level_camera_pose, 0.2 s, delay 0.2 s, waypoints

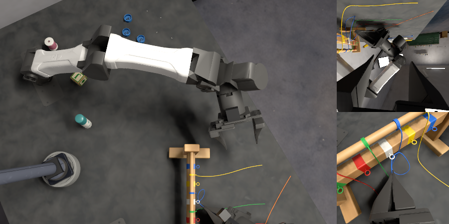R 96 933 -62, -64 66 40, 46 -8 88, 0. L 182 840 104, 26 40 -88, 95 -25 16, 75. Camera 985, 0 98 21, 100 0 0
R524733235436566540546492588000 L545710276526540412595475516075

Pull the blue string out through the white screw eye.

R533737232441575530539494592000 L545710276526540412595475517075
